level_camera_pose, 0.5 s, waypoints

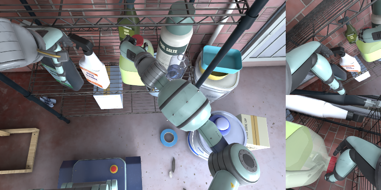R -9 536 444, 23 40 89, -97 0 26, 40, tips 15 9 124, 15 84 125, 6 44 74, -10 41 66. L -202 416 278, 0 100 0, 6 0 -100, 96, tips 15 12 123, 21 -106 124, 4 -106 125, -13 -107 122. Camera 793, 3 92 39, 100 -4 0
R498634361523540589403500526040t500500500i500500500m500500500r500500500 L449604320500600500506500400096t500500500i500500500m500500500r500500500

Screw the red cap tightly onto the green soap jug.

R498634361501541591400500502040
